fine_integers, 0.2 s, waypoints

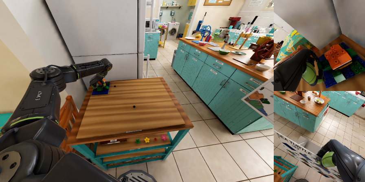R 477 -505 1290, 7 41 -91, 54 -78 -32, 0, tips 15 40 124, 18 53 125, 4 54 125, -13 52 121, -27 51 109. L 489 529 901, 3 -1 -100, 52 -85 3, 16, tips 17 -25 107, 18 -67 108, 7 -45 62, -10 -42 56, -22 -42 51. Base. Head 24 41. Camera 100 33 1359, 69 30 -66, 40 -92 0
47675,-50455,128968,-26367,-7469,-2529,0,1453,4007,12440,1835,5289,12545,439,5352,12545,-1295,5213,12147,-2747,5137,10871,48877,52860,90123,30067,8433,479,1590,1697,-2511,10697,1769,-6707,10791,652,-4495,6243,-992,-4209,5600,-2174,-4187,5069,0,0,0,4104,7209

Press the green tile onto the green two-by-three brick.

47682,-50420,129040,-26366,-7468,-2519,44,1941,6000,11640,1935,3889,11945,411,5104,12468,-1249,5046,12035,-2744,5133,10868,48947,52926,90326,30061,8428,470,76,1695,-2922,10514,1829,-6177,10647,652,-4497,6234,-1041,-4159,5664,-2134,-4189,5054,9,3,-3,4097,7209
